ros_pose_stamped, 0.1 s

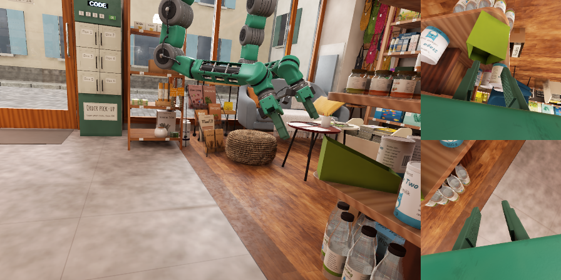R 426 -155 204, 61 -6 -79, 24 -93 26, 44. L 395 162 248, 50 29 -82, -58 81 -7, 44. Base. Camera 788 -924 380, -65 72 -24, 72 68 8
right_pose: {position: {x: 0.4262, y: -0.1554, z: 0.2045}, orientation: {x: 0.933, y: 0.160, z: 0.311, w: 0.087}}
right_gripper: {position: 0.0439}
left_pose: {position: {x: 0.3946, y: 0.1622, z: 0.2478}, orientation: {x: -0.301, y: 0.904, z: 0.062, w: 0.297}}
left_gripper: {position: 0.0437}
base: {forward: 0.0000, left: 0.0000, turn_left: 0.000}

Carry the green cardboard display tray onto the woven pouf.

right_pose: {position: {x: 0.4358, y: -0.1000, z: 0.2117}, orientation: {x: 0.920, y: 0.163, z: 0.352, w: 0.044}}
left_pose: {position: {x: 0.3918, y: 0.1802, z: 0.2498}, orientation: {x: -0.267, y: 0.905, z: 0.070, w: 0.324}}
base: {forward: -0.0002, left: -0.0001, turn_left: 0.000}
